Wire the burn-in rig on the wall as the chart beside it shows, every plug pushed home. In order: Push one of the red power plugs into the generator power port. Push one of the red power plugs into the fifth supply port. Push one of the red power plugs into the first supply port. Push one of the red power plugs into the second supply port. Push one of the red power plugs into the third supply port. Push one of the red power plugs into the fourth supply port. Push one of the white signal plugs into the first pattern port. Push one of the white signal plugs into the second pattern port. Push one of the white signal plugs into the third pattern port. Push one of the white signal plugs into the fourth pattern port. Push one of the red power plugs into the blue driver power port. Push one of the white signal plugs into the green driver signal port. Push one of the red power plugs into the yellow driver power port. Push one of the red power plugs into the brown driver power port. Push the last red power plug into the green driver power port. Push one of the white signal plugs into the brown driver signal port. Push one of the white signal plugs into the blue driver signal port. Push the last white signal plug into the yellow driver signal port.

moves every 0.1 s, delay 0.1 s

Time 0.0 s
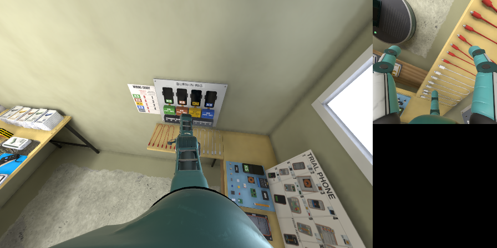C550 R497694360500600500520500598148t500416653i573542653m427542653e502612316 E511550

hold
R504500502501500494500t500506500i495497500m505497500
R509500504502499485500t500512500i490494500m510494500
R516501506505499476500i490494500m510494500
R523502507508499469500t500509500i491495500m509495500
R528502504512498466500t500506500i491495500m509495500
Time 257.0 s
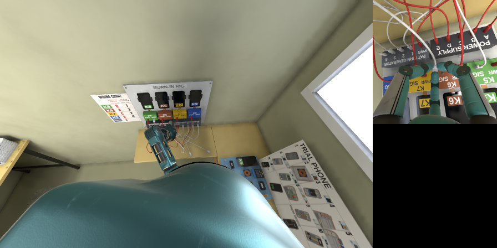C557 R474677363499564577421452539012t500487652i512507651m487508651e493643269 E522557

R497497514501492493500t501513493i487489491m510493493
Rt501511495i490490493m508494495
Ri490490493m508494495
R501500499500500500500i490490493m508494495
Ri490490493m508494495
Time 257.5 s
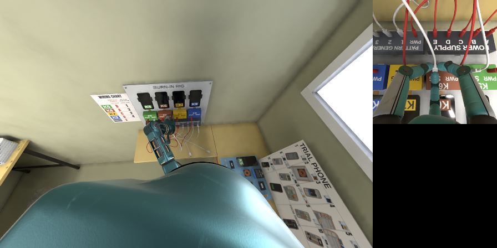C557 R472675370495564576412462527012t500487652i513507652m487508651e491642273 E522557

R500500500t501511494i490490493m507494495
Rt501511494i490489493m507495495
R500501503t501511494i490489493m507495495
R500502505i490489493m507495496
R500501505t501511495i490489493m507495496
R500500504t501511495i490489493m507495496
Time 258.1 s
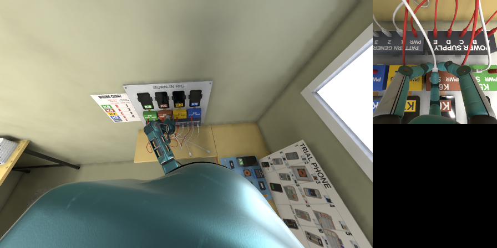C557 R472676371495564576412462527013t500487652i513507652m486508651e491642274 E522557

R499500503t501511495i490489493m507495496
R499499502t501512494i489489493m507495496
R499499502t501512494i489489493m507495496
Rt501513493i488488491m509494495
R500499502t501514493i486486490m511493494
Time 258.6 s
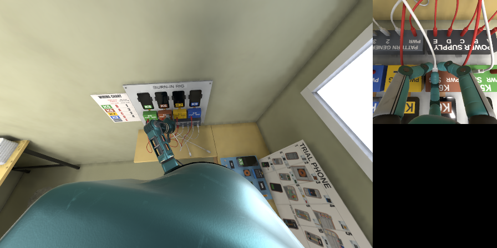C557 R472676372495565576412462527012t500487652i513507652m487508651e490641276 E522557

Rt501516492i484485489m512491493
Rt501515492i485485489m512492493
Rt501515492i485485489m512492493
Rt501514493i487486490m510493494
R500498501t501512494i489488492m507495496
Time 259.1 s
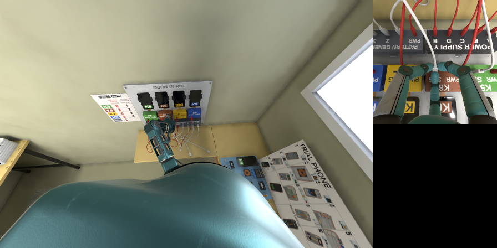C557 R472676373495565576412462527012t500487652i512507651m487507651e490641276 E522557

R500497501501500500500t501510495i491489493m505496497
R500496501504500500500t501509496i492490495m503497498
R500495500508500501500t501508496i493490495m502498498
R500495499512501501500t501508496i493491495m499499500
R500498500513500501500t501507497i493492496m502499499
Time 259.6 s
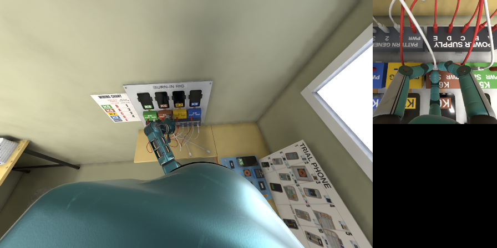C557 R472674372495558581412459524010t500487652i513507652m490506649e491642273 E522557

R500500500508500501500t500504498i495495497m499500500
R500499500503500500500t500503499i497497499m497501501
Ri497497499
R500500501t500505498i495496497m499501501
Rt500507497i492493496m503498499
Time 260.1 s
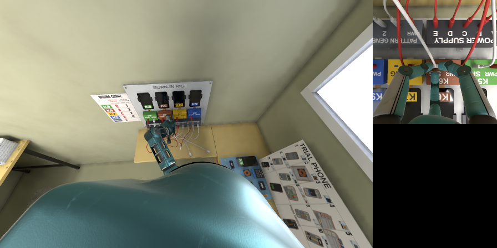C557 R472674372495550586412457520013t500486652i514508652m488507650e493643269 E522557

R500501502t501512494i485489491m511494494
Rt501519489i477484484m518489487
R500500503t501522486i474482479m520489485
Rt501523487i474482480m513492490
Ri474482480m510494494
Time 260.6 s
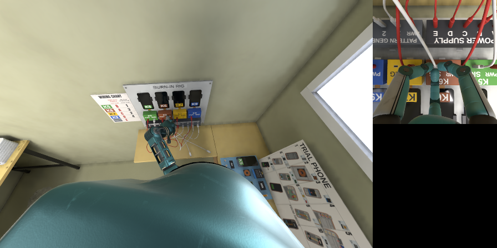C557 R472674373495550586412457520002t500487652i512507651m499501643e492643269 E522557

R500500503i474483480
Ri474482480
Rt501523486i474482480m509495493
R499500505t501523486i474482480
R499500506t501523486i474482480
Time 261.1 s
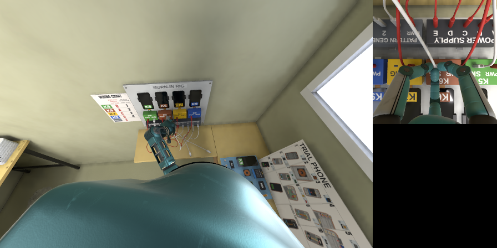C557 R472674373495550586412457520002t500487652i512507651m499500644e492643270 E522557

R499500508t501523486i474482480
R499500510t501523486i474482480
R499500512t501523486i474482480
R499500513t501523486i474482480
Rt501522486i475482480
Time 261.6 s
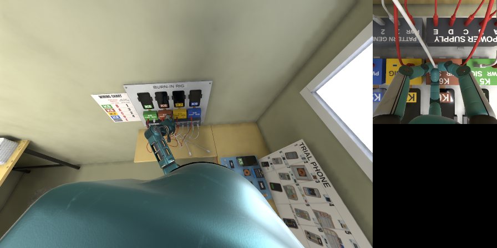C557 R472673375495551586412457520002t500487652i512507651m499500643e492643272 E522557

R499500509
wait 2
R499500510501501501500
R498500511
hold
R498501511501500500500
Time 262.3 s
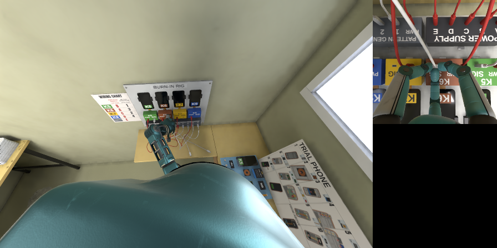C557 R472673376496551586412457521001t500487651i512507651m500500643e491642273 E522557

hold
hold
R499500506
R500500501
R500500499m509495493
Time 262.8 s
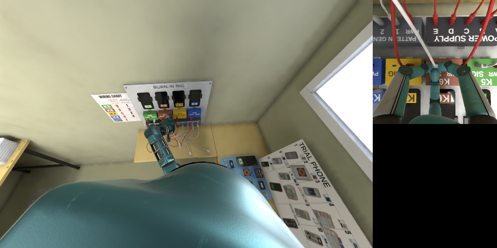C557 R472673375496551586412457521001t500487651i512507651m500500643e491643273 E522557

R500500498
hold
R501500498t500520489i476486484m507496495
Rt500517491i480488487m504498498
Rt500519489i477487484m507496495
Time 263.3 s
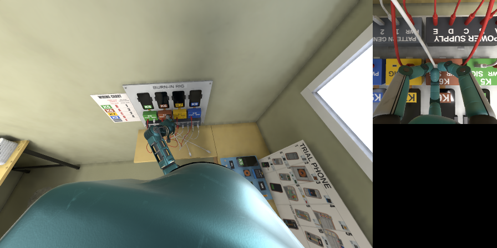C557 R472673374496550587412457521002t500487652i512507651m500500643e492643270 E522557

Rt500516492i481489488m506497496
R500500500t500506498i493496497m502499499
Rt500499500i501500500m499500500
Rm498501500
Rt500498499i501501499
